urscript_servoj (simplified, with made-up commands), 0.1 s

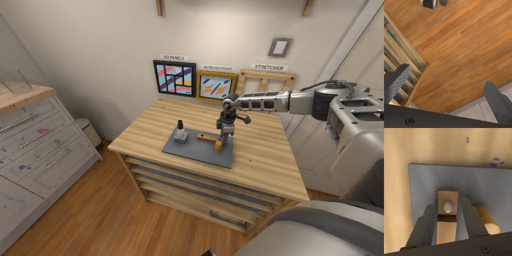R joints 81 62 -103 84 -92 69 140, 457 -391 43, 0 0 -100, -89 46 0, 38. L joints -15 113 34 132 -62 88 -129, 292 279 291, 0 0 -100, 0 100 0, 110. Torso joints 432. Base. Head -27 41. Camera 115 -38 514, 68 -34 -65, -45 -89 0
right: servoj([1.4128, 1.0845, -1.7989, 1.4673, -1.6086, 1.2028, 2.4479])
right: rq_move(168)
left: servoj([-0.2578, 1.9653, 0.5885, 2.3104, -1.0853, 1.5289, -2.2449])
left: rq_move(0)
set_torso([0.432])
set_base([0.000, 0.000, 0.0000])
set_head([-0.4696, 0.7100])

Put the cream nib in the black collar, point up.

right: servoj([1.4016, 1.0797, -1.7974, 1.4612, -1.6116, 1.1942, 2.4486])
left: servoj([-0.2589, 1.9650, 0.5873, 2.3113, -1.0879, 1.5276, -2.2448])
set_torso([0.434])
set_base([0.000, 0.000, -0.0001])
